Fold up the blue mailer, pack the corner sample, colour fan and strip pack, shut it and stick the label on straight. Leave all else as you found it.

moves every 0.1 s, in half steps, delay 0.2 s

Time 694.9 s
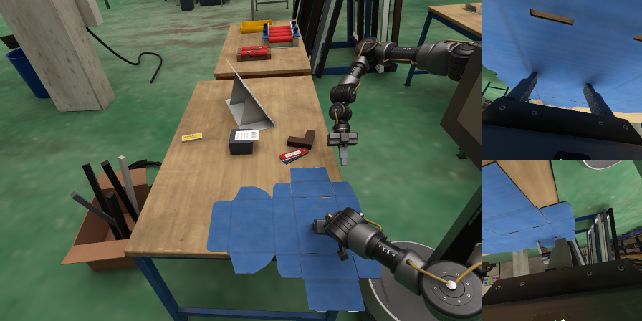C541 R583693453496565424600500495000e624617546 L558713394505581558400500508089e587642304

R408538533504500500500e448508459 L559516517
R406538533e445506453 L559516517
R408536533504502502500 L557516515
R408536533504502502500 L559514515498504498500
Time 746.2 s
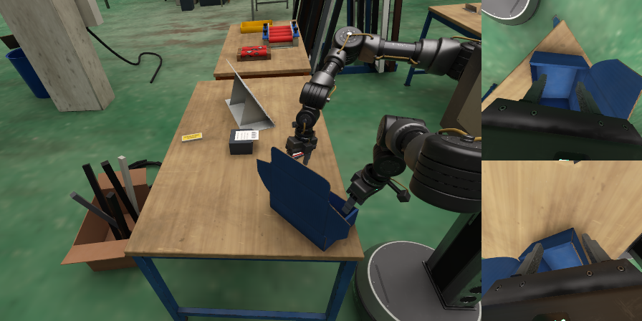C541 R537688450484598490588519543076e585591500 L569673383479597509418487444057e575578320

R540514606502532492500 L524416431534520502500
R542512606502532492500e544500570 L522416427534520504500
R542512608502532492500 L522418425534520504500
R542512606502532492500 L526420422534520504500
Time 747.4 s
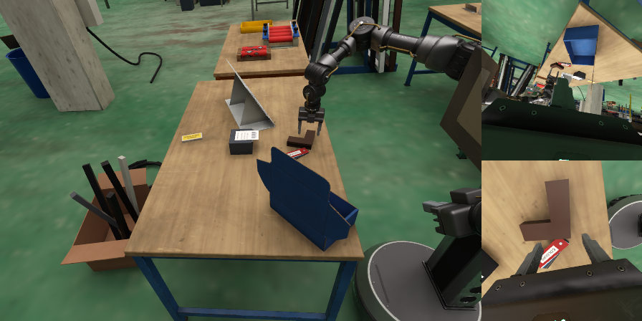C541 R562695516497600499597503476076e611594538 L589623342489565575402506480000e641591245

R503540510 L498500502500500500500
hold
hold
hold
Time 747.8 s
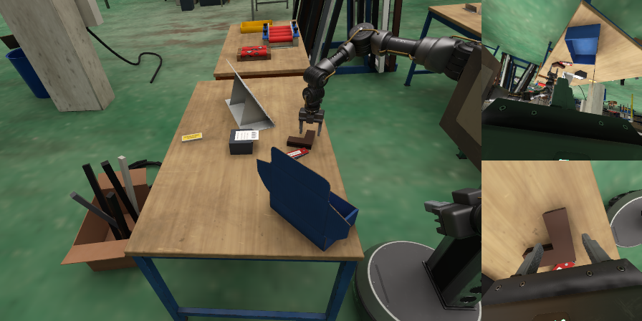C541 R565704524501600500594499465076e614601541 L588623342490565575402507481000e641591245

R500502500
hold
hold
L500498500
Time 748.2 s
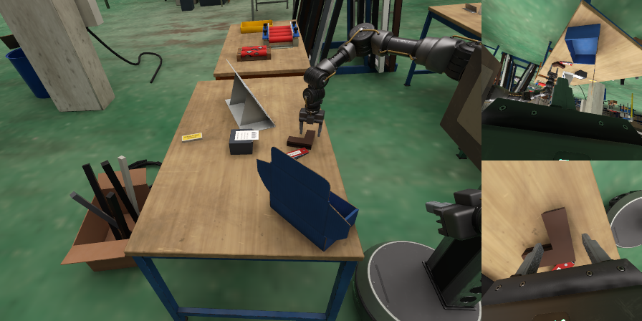C541 R565704524500600500594500465076e614601541 L589623342489565575402506481000e641591245

hold
hold
hold
R500502500
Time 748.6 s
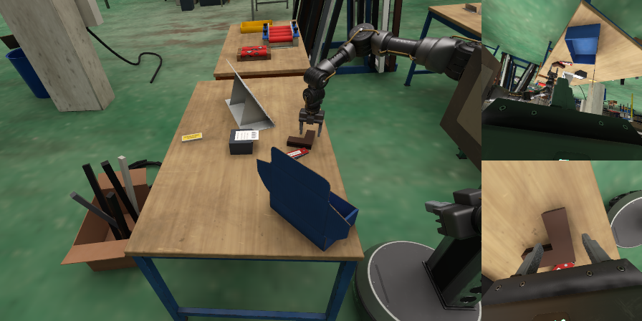C541 R565704524500600500594500465076e614601540 L589623342489565575402507481000e641591245

R500506500
R500510500
R500512500
R500514500
R500514500
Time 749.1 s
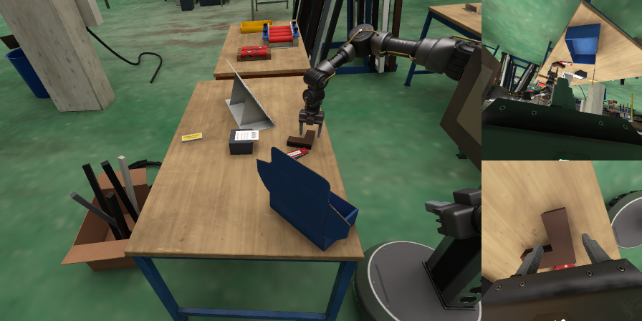C541 R565706524500600500594500465076e613602540 L589623342489565575402506481000e641591245

R500512500
R500512500
R502512500
R502512500
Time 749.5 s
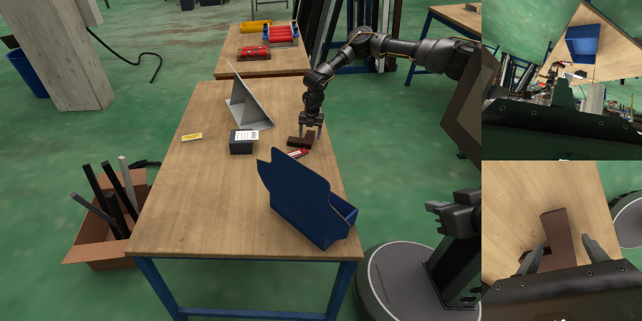C541 R565708524500600500594500465076e613603540 L589623342489565575402507481000e641591245

R500512500
R500512500
R500512500
R500512500
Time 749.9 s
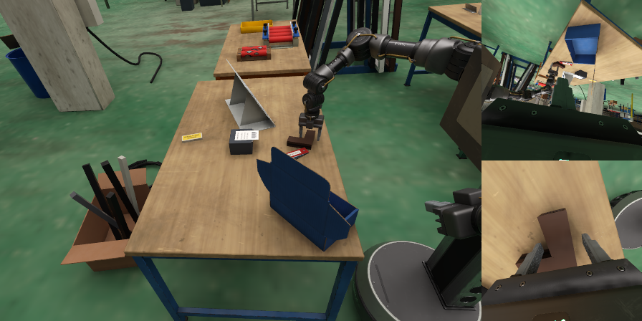C541 R565711524500600500594500465076e612605539 L589623342489565575402506481000e641591245

R500512500
hold
hold
R500500500500500500460
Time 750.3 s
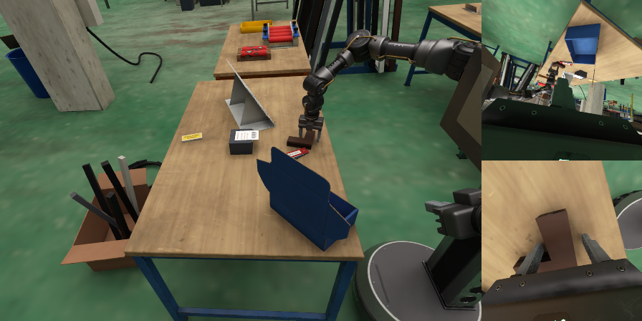C541 R565713524500600500594500465076e612606539 L589623342489565575402507481000e641591245

R500500500500500500460
R500500500500500500460
R500500500500500500460
R500500500500500500460
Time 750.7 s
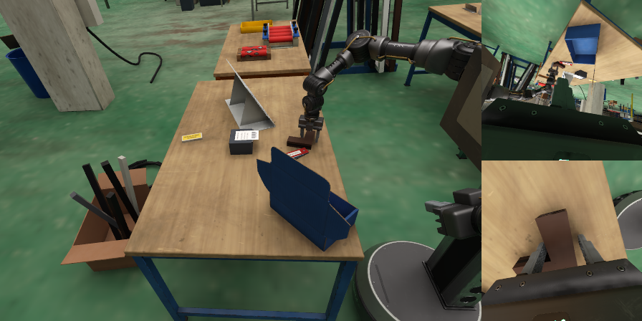C541 R565713524500600500594500465054e612607539 L589623342489565575402507481000e641591245

R500500500500500500490
R500500500500500500490
R500500500500500500490
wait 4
R500486500
R500470494500498500500
R490446465500486500500
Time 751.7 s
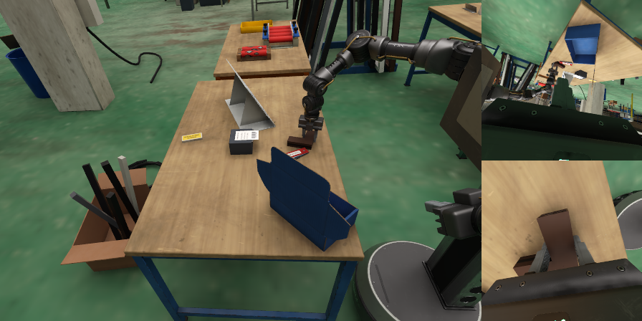C541 R565713524500600500594500465043e612607539 L589623342489565575402507481000e641591245

R484432431498474500500
R476432401498466502500e464458468 Le500500500
R476444389500466502500e455464456
R478456387500468500500e449472447
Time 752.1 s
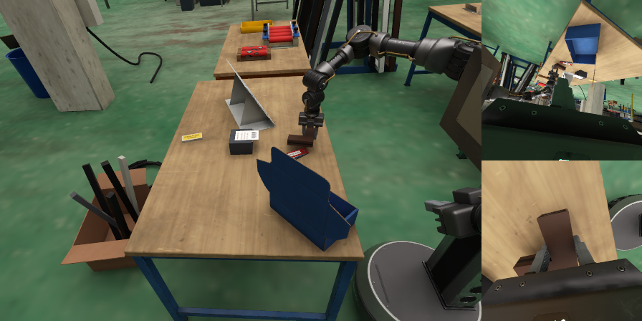C541 R563703516500600500597500476043e611602538 L589623342489565575402506481000e641591245

R476460387500470500500e449478443
R476460389498470500500e448476435
R478460387498468500500e450474433
R477462383498468500500e450474425
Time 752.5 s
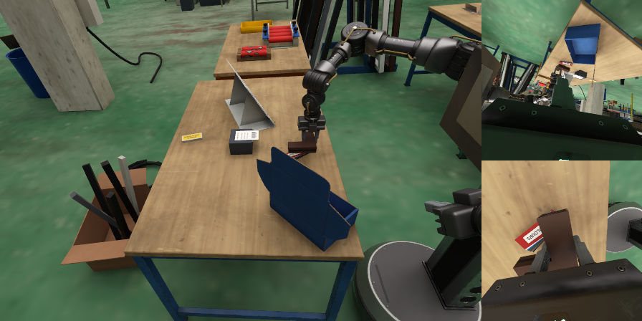C541 R558694493500600500600500498043e601595528 L589623342489565575402507481000e641591245

R477468383500468502500
R477474383500468502500
R477478383500468500500
R479486381500468500500
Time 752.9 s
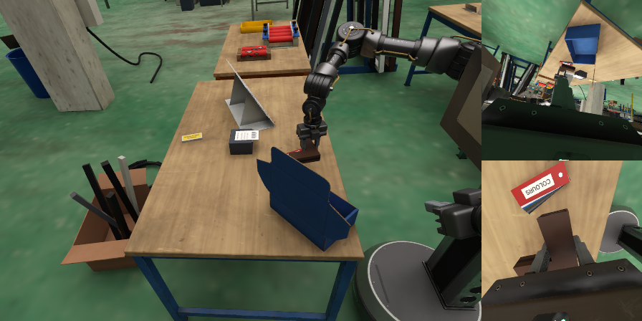C541 R554687470500600500598500520043e591591513 L589623342489565575402507481000e641591245

R479492379498468500500e464494396
R479498379498468500500
R477504381500468502500
R476518387500464502500
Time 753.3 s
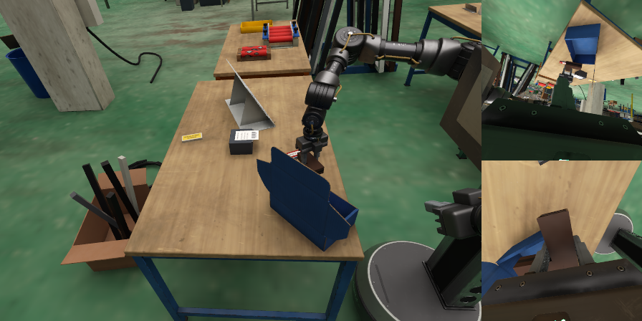C541 R549685447500600500591500541043e583589494 L589623342489565575402507481000e641591245

R474534401500464500500
R482562439500476500500
R493584476
R498598500
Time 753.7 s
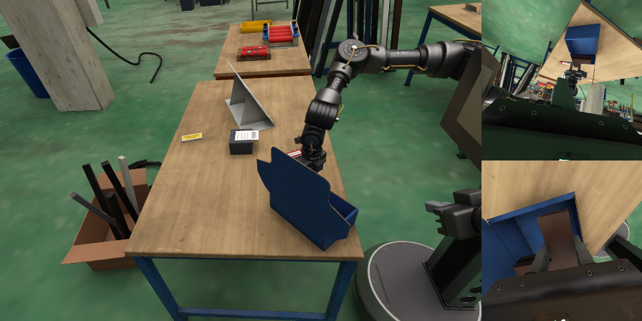C541 R545690425501600500579499561043e578592471 L589623342489565575402506481000e641591245

R500594506e501564484
R502572504e501548486
R502542500 L502500498
R502518500
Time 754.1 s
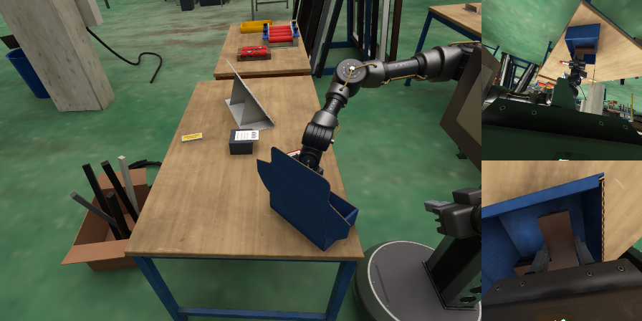C541 R544709424500600500578499562043e578606464 L589623342489565575402506481000e641591245

R500504502
R500500502
hold
hold
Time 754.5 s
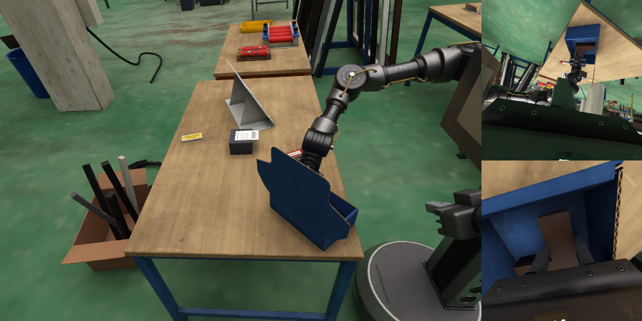C541 R544712424500600500578500562043e578609463 L589623342489565575402507481000e641591245

hold
hold
hold
hold
R500500500500500500512
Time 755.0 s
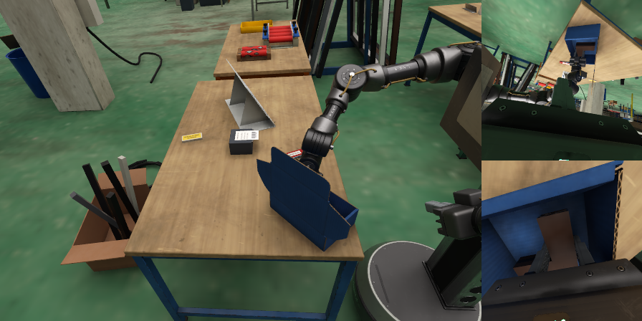C541 R544712424500600500578500562043e578609463 L589623342489565575402507481000e641591245

hold
hold
hold
hold
hold
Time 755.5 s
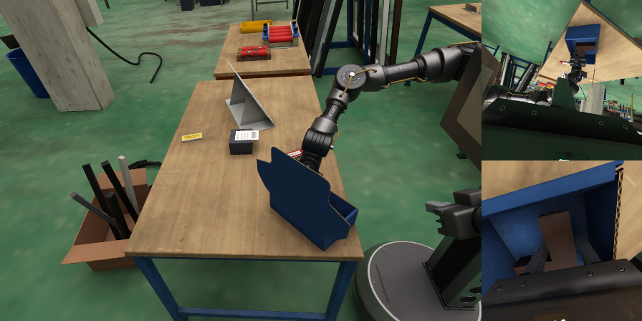C541 R544712424500600500578500562055e578610463 L589623342489565575402507481000e641591245

R500488502
R500458500
R500426500
R500402500
R503392510500494500525
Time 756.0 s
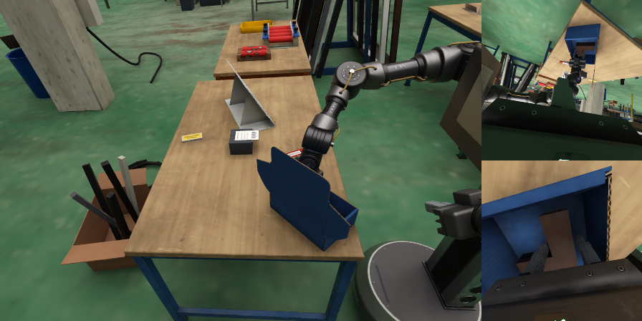C541 R544708424500600500578500562055e578607464 L589623342489565575402507481000e641591245

R502392528500478498500
R501396550500464498500
R502402566500458500500e518410563
R502410576500458500500
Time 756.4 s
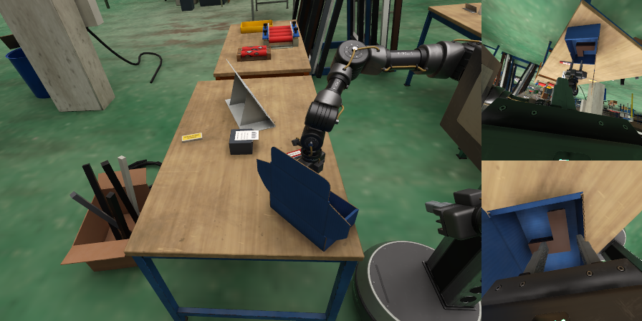C541 R544689426500600500574500567055e578593470 L589623342489565575402507481000e641591245

R501422584500458500500
R501436592500458498500
R500452600500458498500
R500472604500458498500
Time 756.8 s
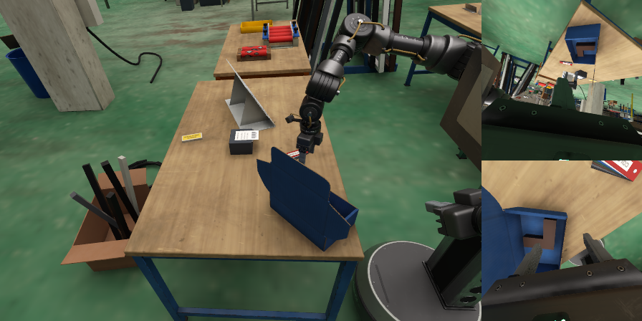C541 R544670443499600500549500587080e582577483 L589623342489565575402507481000e641591245

R498490606500456500500
R500512604500458500500
R498534600502458500500e518530567
R497554594502458500500e512552561
